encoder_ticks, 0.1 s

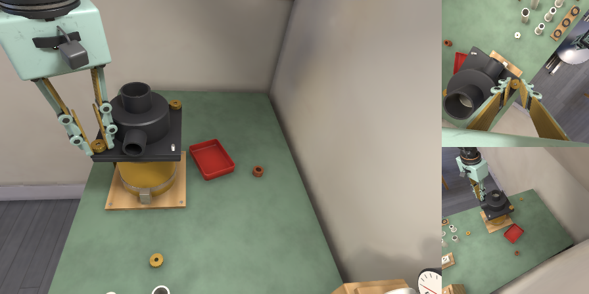R joints 34 35 110 -1 34 119, 631 -407 226, 2 -2 -100, -47 88 -3, 27. Torso joints 166. Camera 250 -584 581, 70 -13 -70, -10 -99 9
2433,2443,3299,2035,2432,3399,27,166

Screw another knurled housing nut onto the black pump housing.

2435,2443,3301,2044,2427,3629,0,166
